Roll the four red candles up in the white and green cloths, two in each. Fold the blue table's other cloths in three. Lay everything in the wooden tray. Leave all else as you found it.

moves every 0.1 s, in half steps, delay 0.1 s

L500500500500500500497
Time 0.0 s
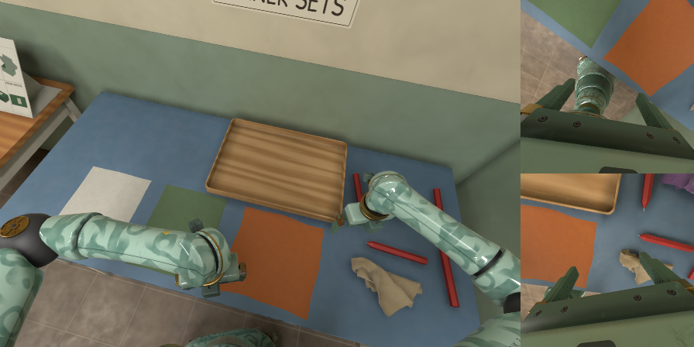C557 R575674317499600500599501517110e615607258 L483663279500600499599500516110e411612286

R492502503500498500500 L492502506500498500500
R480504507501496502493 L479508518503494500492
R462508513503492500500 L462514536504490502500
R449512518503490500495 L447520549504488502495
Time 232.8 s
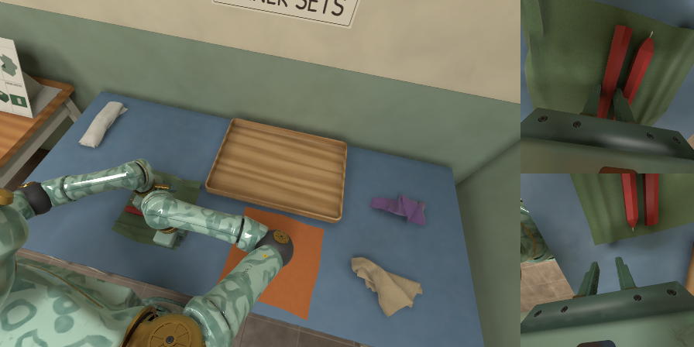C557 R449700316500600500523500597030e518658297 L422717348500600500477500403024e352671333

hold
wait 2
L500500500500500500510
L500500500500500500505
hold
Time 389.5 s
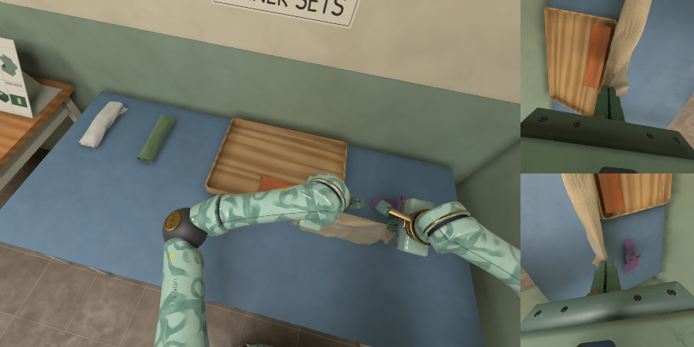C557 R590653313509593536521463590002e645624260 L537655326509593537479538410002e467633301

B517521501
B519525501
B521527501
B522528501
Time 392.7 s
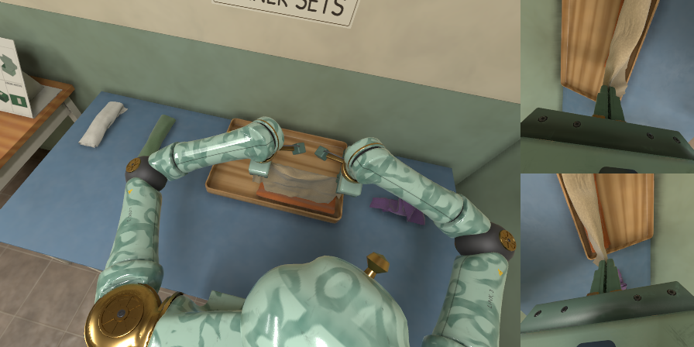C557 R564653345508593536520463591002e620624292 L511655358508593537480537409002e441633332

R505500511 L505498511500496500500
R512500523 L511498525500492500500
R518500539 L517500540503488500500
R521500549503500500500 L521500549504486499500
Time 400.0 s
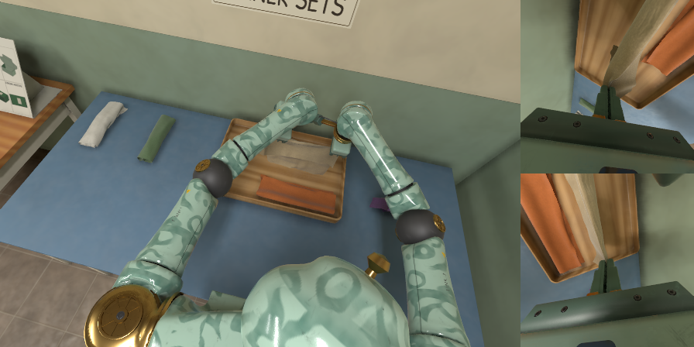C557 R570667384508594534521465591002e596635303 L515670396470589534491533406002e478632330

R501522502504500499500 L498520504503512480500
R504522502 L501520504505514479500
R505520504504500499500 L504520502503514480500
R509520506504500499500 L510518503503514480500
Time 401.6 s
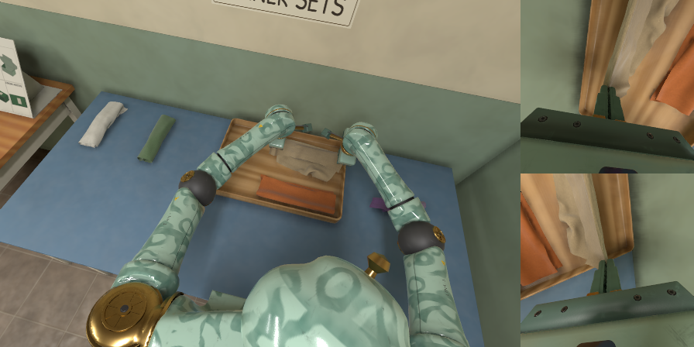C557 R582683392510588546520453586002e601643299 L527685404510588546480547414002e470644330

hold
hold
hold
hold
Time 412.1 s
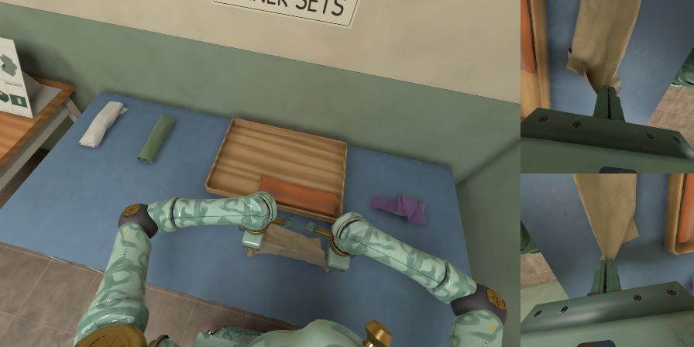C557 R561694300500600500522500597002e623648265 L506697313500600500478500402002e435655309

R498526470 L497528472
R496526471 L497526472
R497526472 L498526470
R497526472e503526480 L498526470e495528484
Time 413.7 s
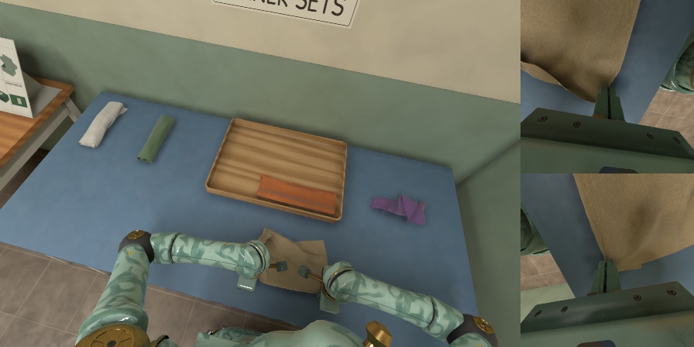C557 R558715279500600500522500598002e625662252 L504717291500600500478500402002e432670299

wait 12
L500500500
hold
hold
hold
L499500498500500500510
L499502498
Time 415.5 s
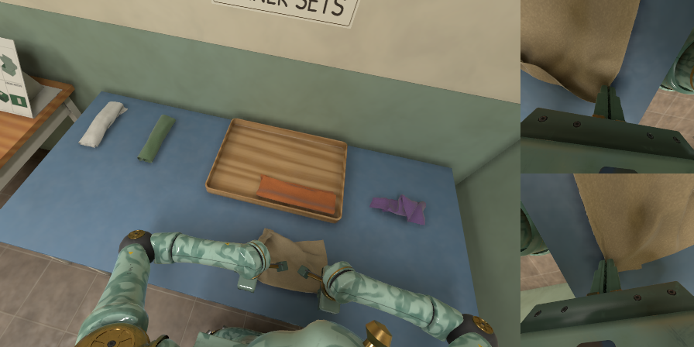C557 R558715279500600500522500598002e625662252 L504717291500600500478500402004e432670299

hold
L500498500500500500506
L500496500
hold
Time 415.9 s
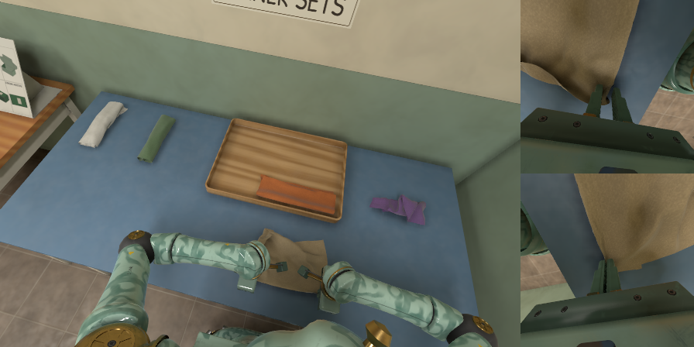C557 R558715279500600500522500598002e625662252 L503717291500600500478500402018e432670299

hold
hold
L500484500
L500470500499500498508
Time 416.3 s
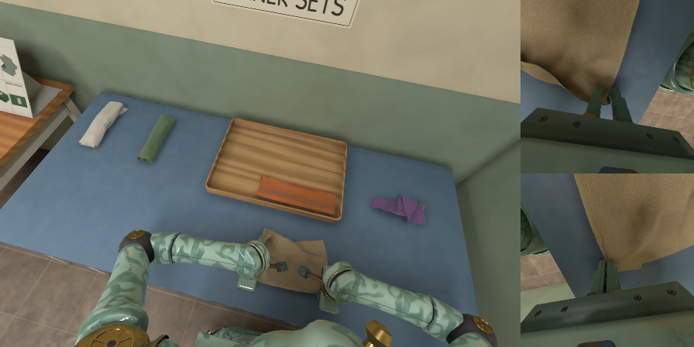C557 R558715279500600500522500598002e625662252 L504715291500600500478500403018e432669300

L503464500
L507468502500500500514
L517480510
L527492517500500500508
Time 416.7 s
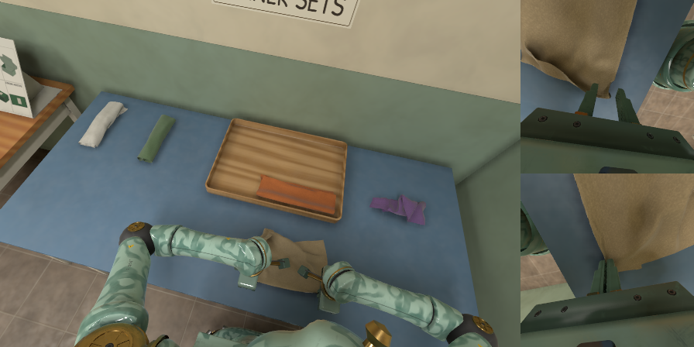C557 R558715279500600500522500598002e625662252 L505709292500600500478500402033e434664304

L539498526
L548500534500500500508
L553500538e551504505
L551500539500500500507e548506502
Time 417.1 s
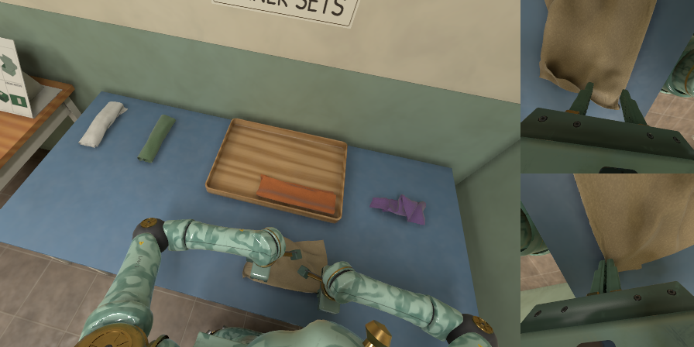C557 R558715279500600500522500598002e625662252 L515709299500600499478499402049e444664306

L543500538
L536504536502500499503
L527518530
L519530526
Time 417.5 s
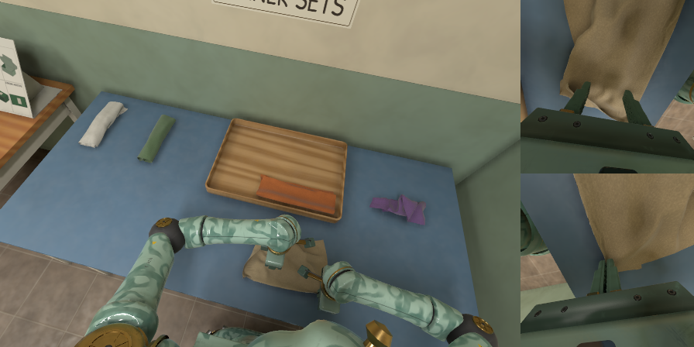C557 R558715279500600500522500598002e625662252 L523711307500600499478499403059e452665305

L513534521
L508528514
L505516506
hold
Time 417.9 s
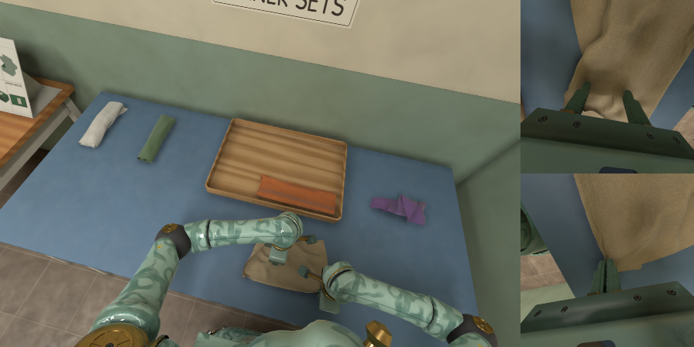C557 R558715279500600500522500598002e625662252 L525717310500600499478499403059e454668303

hold
hold
L490500500
L482500503
L474502505
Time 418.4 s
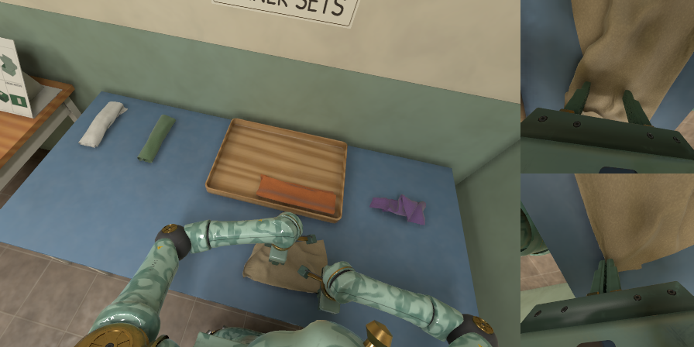C557 R558715279500600500522500598002e625662252 L524717310500600500478500403059e452669303

L468502506
L465502506
L463500507e465506493
L463500507
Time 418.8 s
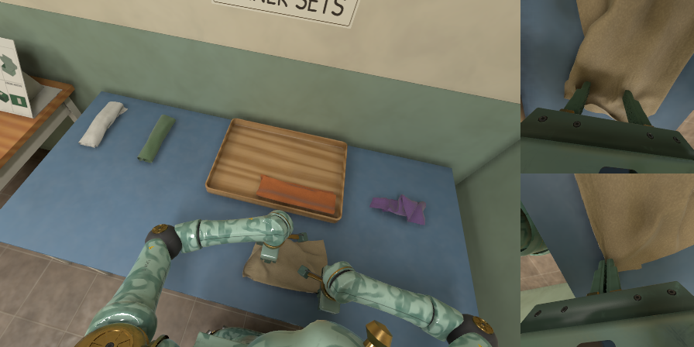C557 R558715279500600500522500598002e625662252 L517718312500600500478500403059e445669302

L465500506
L466500508
L464502509
L463500507
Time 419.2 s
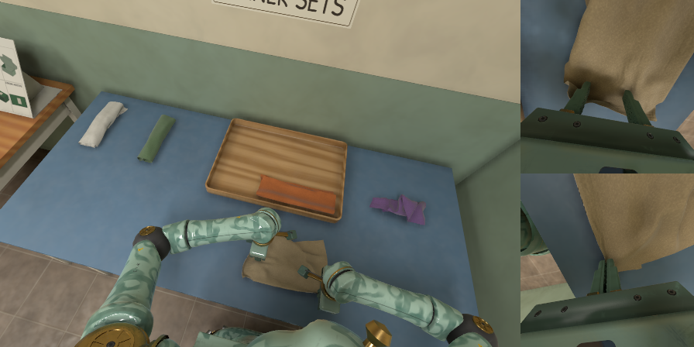C557 R558715279500600500522500598002e625662252 L510718314500600500478500403059e438669301

L463500507502500499500
L463500510
L460500510
L457500509
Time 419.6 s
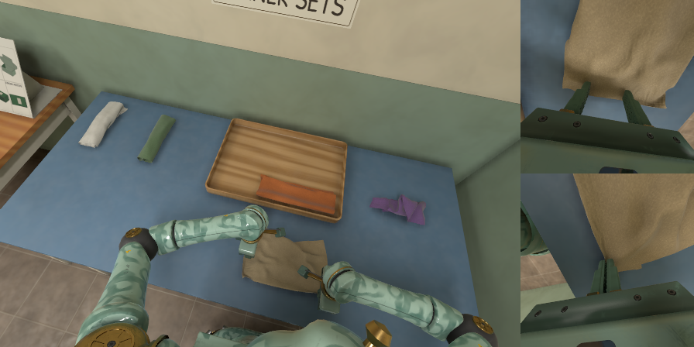C557 R558715279500600500522500598002e625662252 L501718316501600500478500403059e430668300

L460498510
L466498508
L474498505500500500495
L484492502
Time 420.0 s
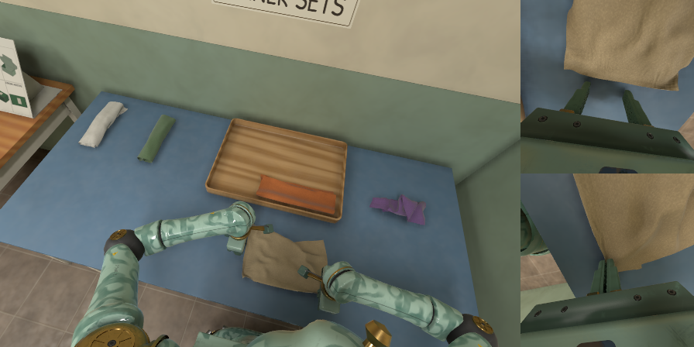C557 R558715279500600500522500598002e625662252 L493718318501600500478500403058e423666298

L492484496500500500494
L496472491
L496462488498500501497
L496464488e497484510
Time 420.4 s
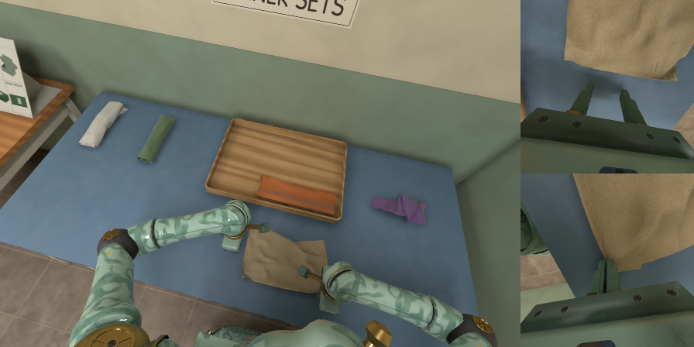C557 R558715279500600500522500598002e625662252 L492714317501600500478500403044e421663299

L497472490
L497484492
hold
hold
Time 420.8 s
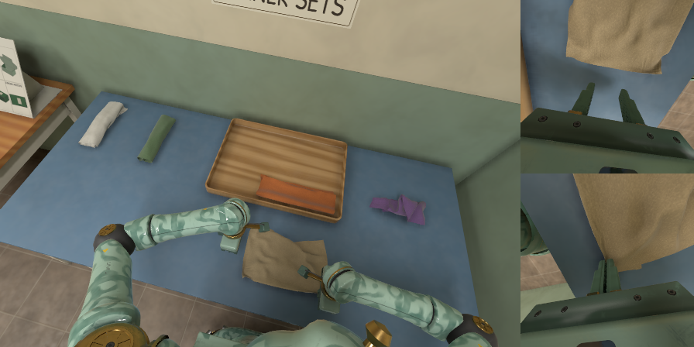C557 R558715279500600500522500598002e625662252 L491709315501600500478500403045e420661300

hold
hold
hold
L503500500
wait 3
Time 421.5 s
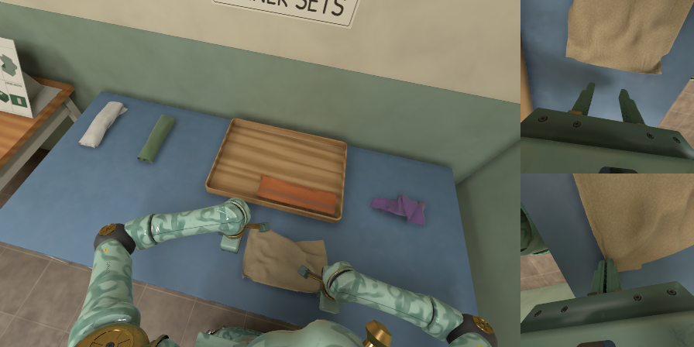C557 R558715279500600500522500598002e625662252 L491709315500600499478500403045e421661300

L503498488
L508498474501500502497
L516500461
L519500451
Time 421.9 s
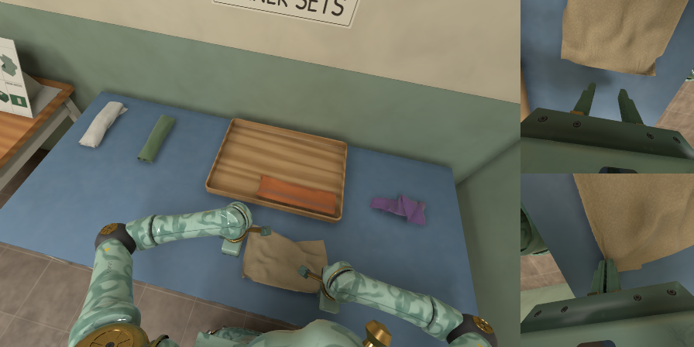C557 R558715279500600500522500598002e625662252 L493709310500600500478500403042e422662301

L519502449
L518502450500500500496
L514502452
L513502453
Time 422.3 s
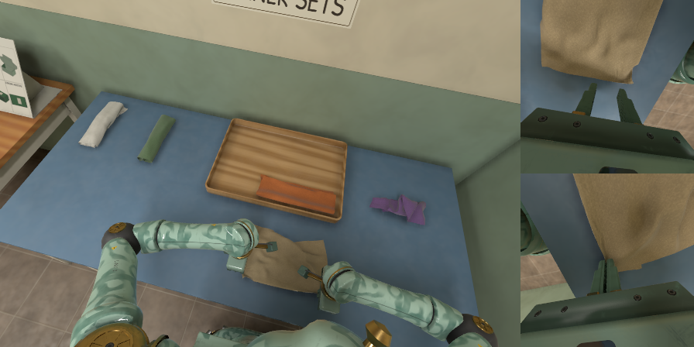C557 R558715279500600500522500598002e625662252 L497709301500600501478501403038e424662301

L513502453e516512498
L511506457e516516495
L510520463
L506532471
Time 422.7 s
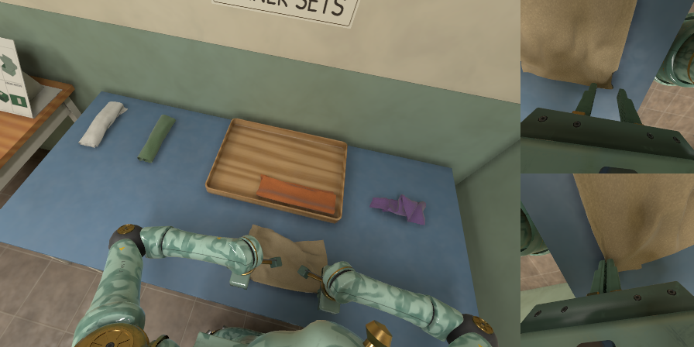C557 R558715279500600500522500598002e625663252 L499711291500600501478501403038e428666301

L503534483
L501528494
L499516498
hold
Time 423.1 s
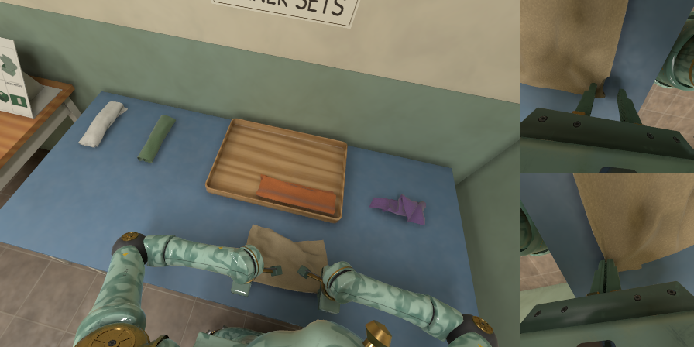C557 R558715279500600500522500598002e625662252 L500717289500600500478500403038e428670297

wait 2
L500500500
L500502500
hold
L502502499
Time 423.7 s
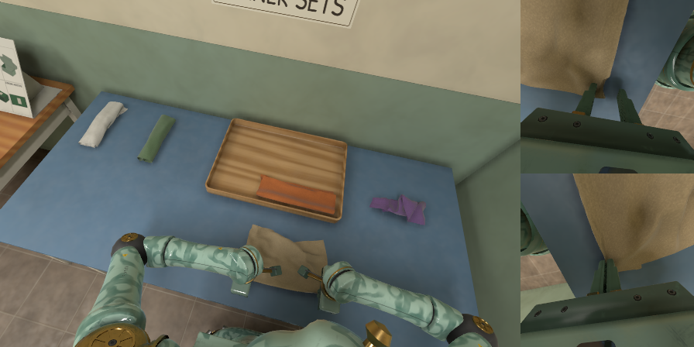C557 R558715279500600500522500598002e625662252 L499717289500600501478500403038e428670297

L502502499
L499504498
L499502498500500500493
L500500500
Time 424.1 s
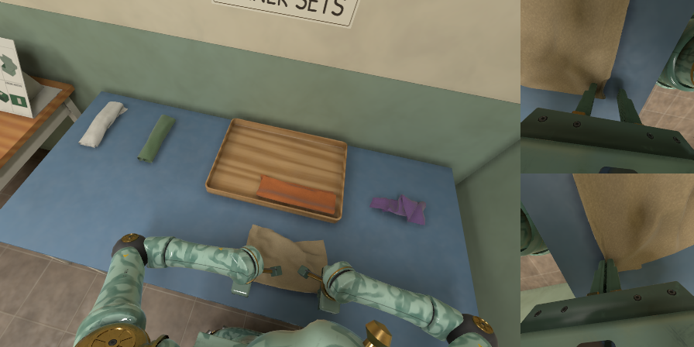C557 R558715279500600500522500598002e625662252 L499718289500600500478500403038e428671297

hold
L500500500
L500502500500500500495
hold
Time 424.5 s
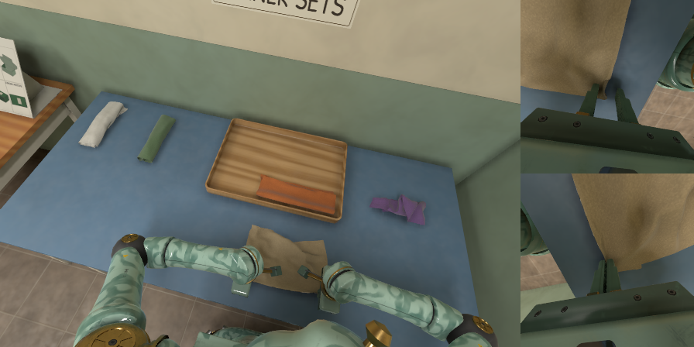C557 R558715279500600500522500598002e625662252 L500718289500600500478500403025e428671297

L499502498500500500495
L499502498
L499504498500500500495
hold
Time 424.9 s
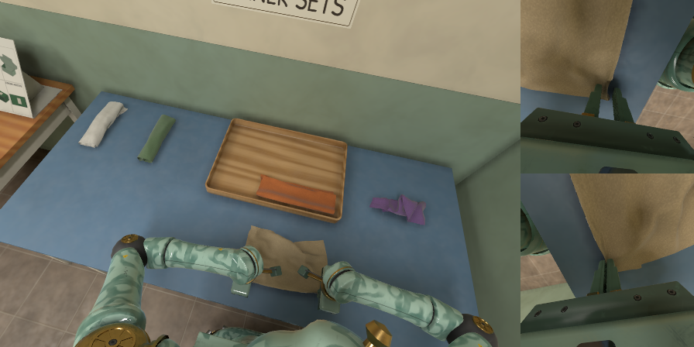C557 R558715279500600500522500598002e625662252 L500719289500600501478501403016e428671296

L499502498500500500497
hold
L499502498500500500497
hold
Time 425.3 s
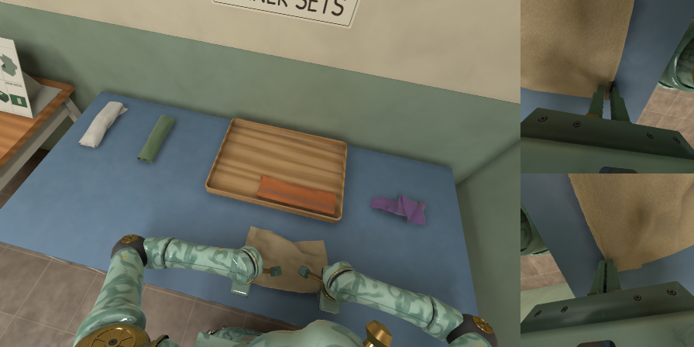C557 R558715279500600500522500598002e625663252 L500719289500600501478501403010e428671296

L500504497
hold
L499502498498500501497
hold
hold
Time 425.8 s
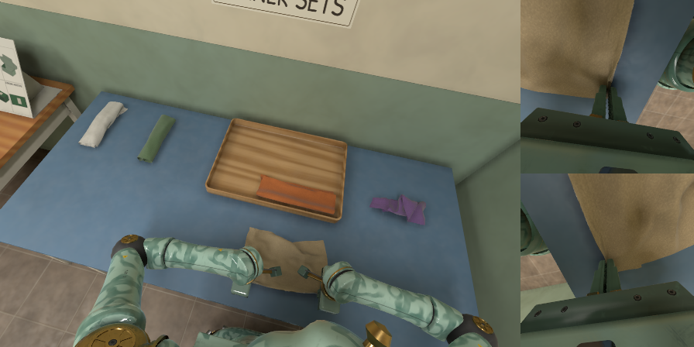C557 R558715279500600500522500598002e625663252 L500719289500600501478501403006e428671296

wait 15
L500504500
hold
L499502498
hold
L500502500500500500495
hold
L500504500
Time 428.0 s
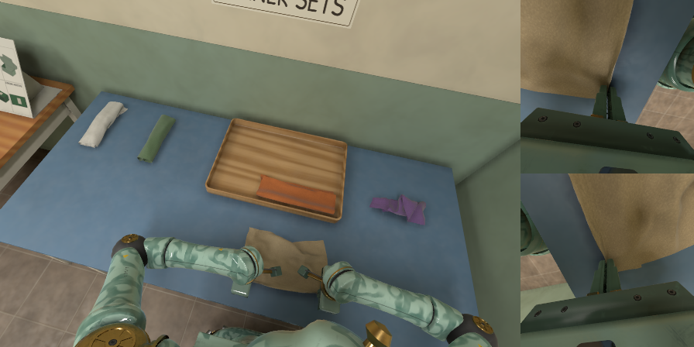C557 R558715279500600500522500598002e625662252 L500719289500600501477501403002e428671297

hold
L500502500
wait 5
R500492500 L500490503
R500482500 L500478507
R501472504 L502464513
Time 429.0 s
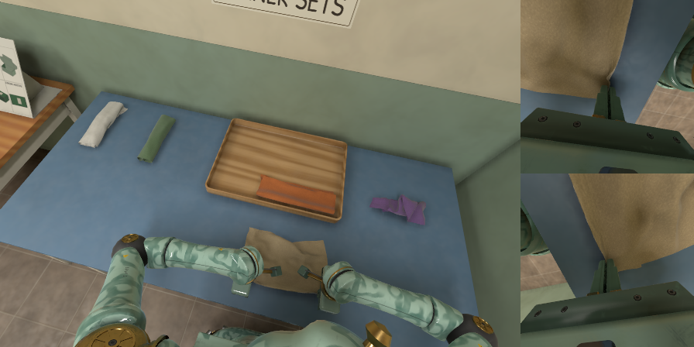C557 R558714279500600500522500597002e625661253 L500717289500600501478501403002e428669298

R502464509 L505456521
R504460519 L507454530
R505460526 L506456535
R506460535 L507458540
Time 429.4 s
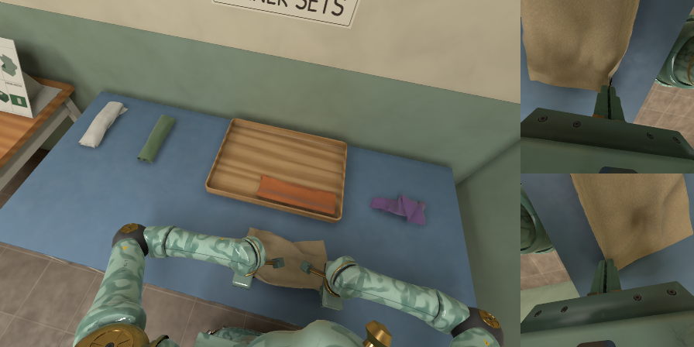C557 R559706282500600500522500597002e626656257 L501708295500600501478501403002e430662304

R508458541 L508460541
R508456544 L509460543e509474518
R508456544 L508460544e509474516
R509456543 L508458541e510470517
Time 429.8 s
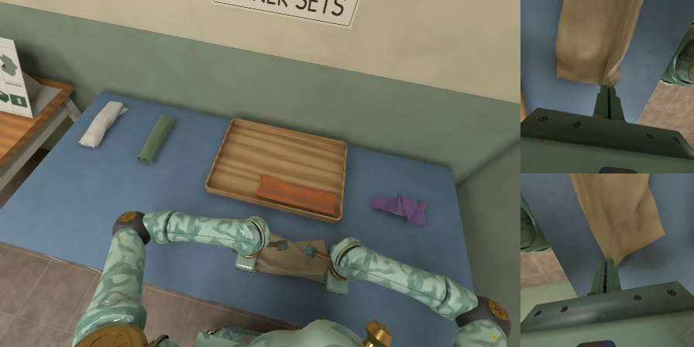C557 R561697290500600500522500598002e625649262 L503700304500600500477500403002e432656308

R508456541503500500500 L507456540
R507456537506500498500 L508456538504500499500
R506454535509500498500 L507456537509500498500
R505454534512500499500 L506454535512500496500
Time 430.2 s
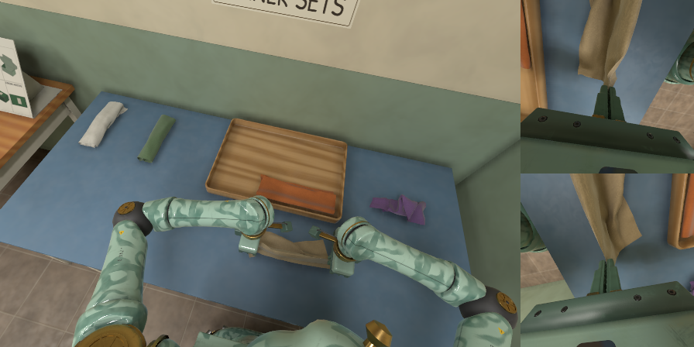C557 R562689298500600502522498597002e625644265 L504692312500600501478501403002e433650311

R506454532513500498500e497480510 L506452535512500496500
R506452532514500495500 L505452534513500498500
R506450532512500496500 L506452532513500498500
R506450532513500498500 L506450532513500498500e506474508
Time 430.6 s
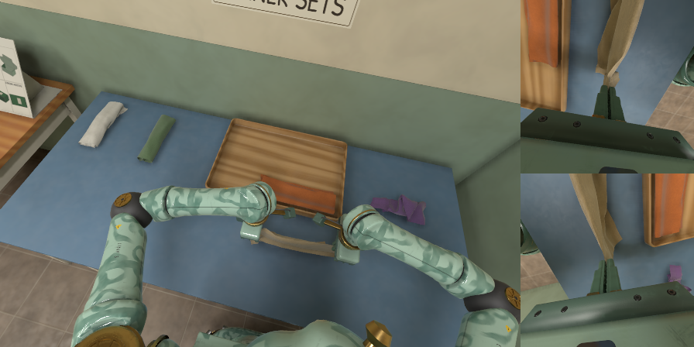C557 R564678307503599512522488597002e625636268 L506681320502599511478512403002e434641314

R506450532513500498500 L506450532513500498500e506476508
R506448532513500498500 L506450532515500497500e506474508
R504448532513500498500 L504448532515500497500e503470508
R504448532515500497500 L502446530513500498500e505470506
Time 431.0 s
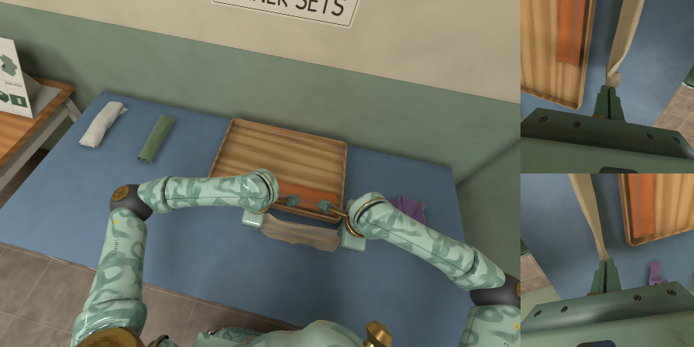C557 R565668313504598520522480595002e624632270 L507671327504598520478520405002e435637316

R504448529513500498500 L503450528513500498500
R504458522510500497500 L504458522510500497500
R503470515508500497500 L505468516508500497500
R502484509 L502484509
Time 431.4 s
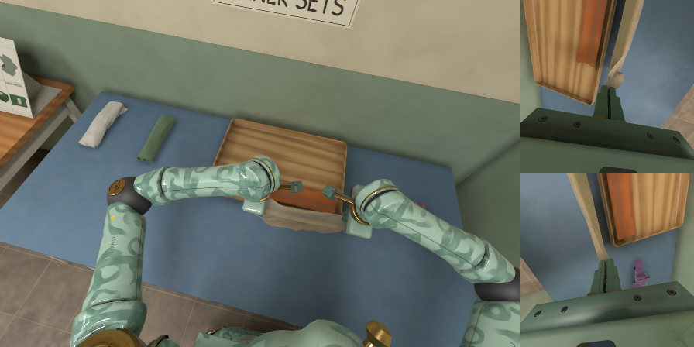C557 R566657320507595529521470593002e623625271 L508660334507595529479530407002e436630317

R501494502
hold
hold
L500498497
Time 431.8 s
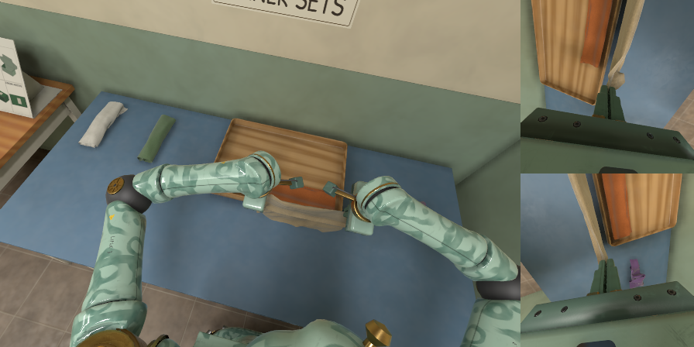C557 R566656320507595530521469593002e623625272 L508659334507595530479531407002e436630317

hold
hold
B503500500
B507499500
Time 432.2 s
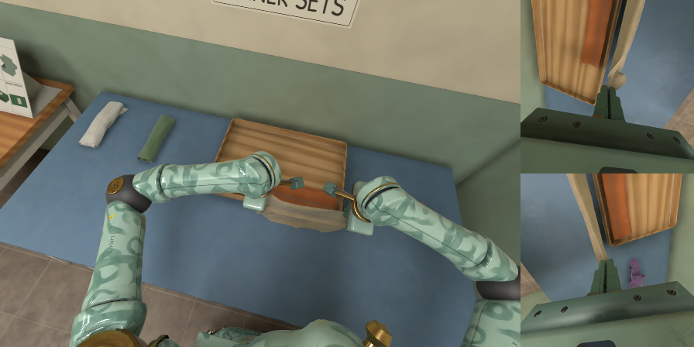C557 R566656320507595530521469593002e623625272 L508659334507595530479531407002e436630317

B512498499
B517498499
B520498499
B520498499
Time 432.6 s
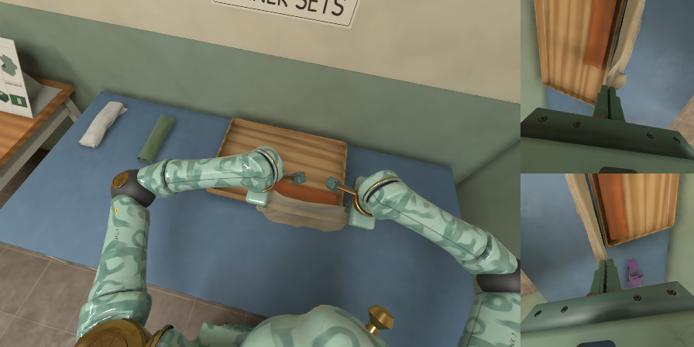C557 R569656326507595530521469593002e626625278 L511659340507595530479531407002e439630324

B519498499
B518498499
B515498499
B510499499
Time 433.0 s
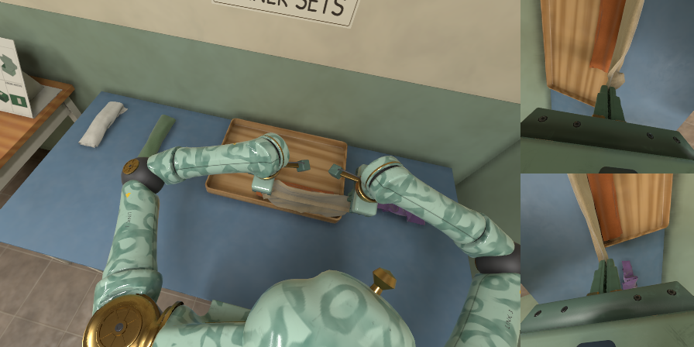C557 R572656333507595530521469593002e628625285 L514659348507595530478531407002e442630331

R499498498
hold
hold
hold
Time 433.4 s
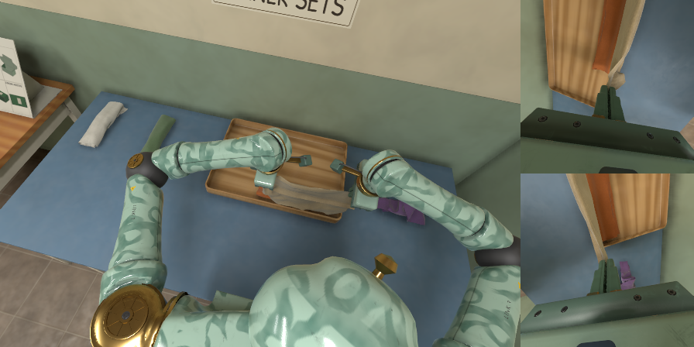C557 R572656335507595530521469593002e629625286 L514659349507595530478531407002e442630332

hold
hold
hold
hold
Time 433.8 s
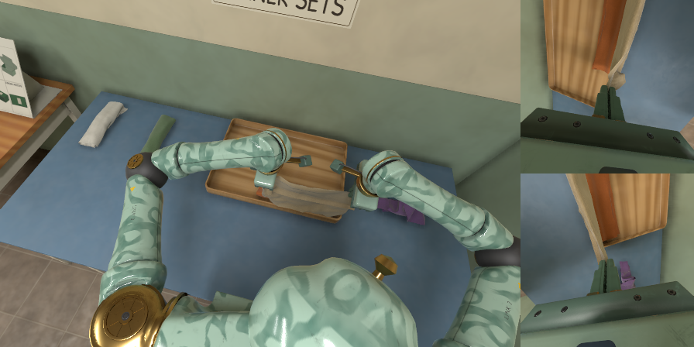C557 R572656335507595530521469593002e629625286 L514659349507595530478531407002e442630332

hold
hold
hold
hold
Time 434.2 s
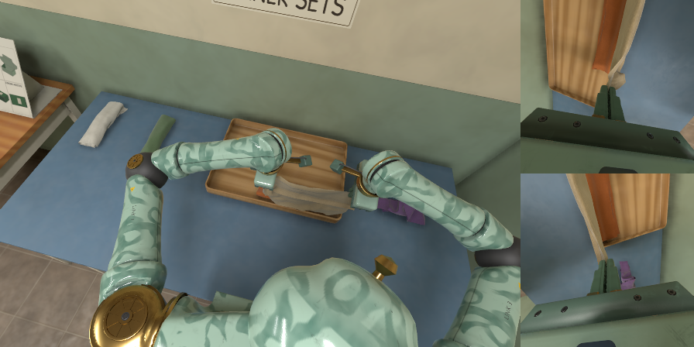C557 R572656335507595530521469593002e629625286 L514659349507595530478531407002e442630332

hold
hold
hold
hold
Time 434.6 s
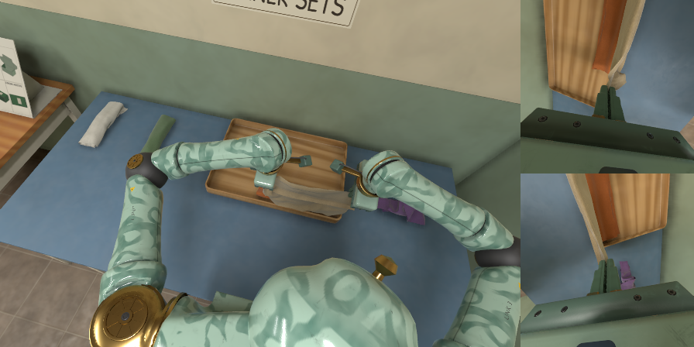C557 R572656335507595530521469593002e629625286 L514659349507595530478531407002e442630332

hold
hold
hold
hold
hold
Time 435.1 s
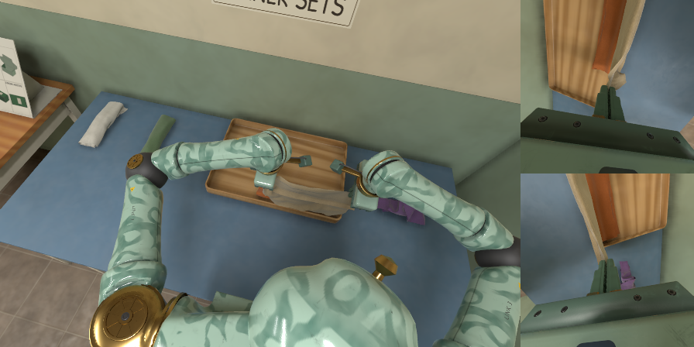C557 R572656335507595530521469593002e629625286 L514659349507595530478531407002e442630332

hold
R502498509 L502498509
R504498522502500499500 L503498520502500499500
R504500536504500499500 L503500535504500499500
R505502544 L505500544504500499500
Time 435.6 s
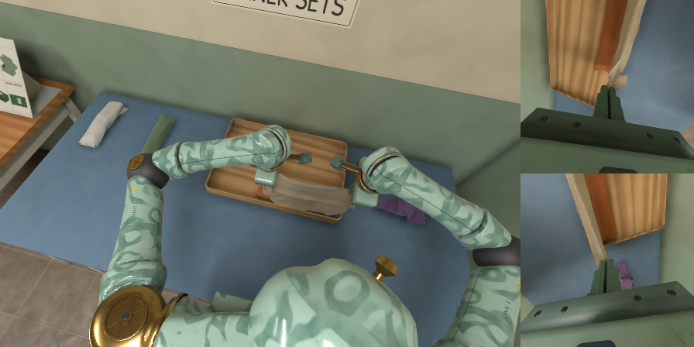C557 R573656339508595531521468592002e627626287 L515659353507595531478532408002e443631332

R507502547504500499500 L506498548504500499500
R508500548504500499500 L506498548506500498500
R506500548504500499500 L506498548506500498500e519522499
R504502546504500499500 L506500548506498498500e522522499
